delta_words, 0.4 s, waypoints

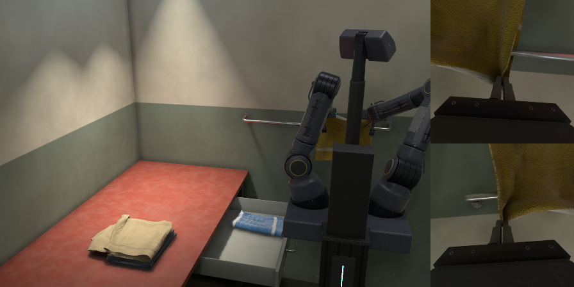R 770 545 2021, 27 31 91, -96 0 28, 3. L 550 545 2087, 27 31 91, -96 0 28, 4. Base. Camera 1768, -1 32 95, 100 2 0

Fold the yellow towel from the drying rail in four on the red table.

R right 0 close 3 L right 0 tipaway 0 close 1 B500500500
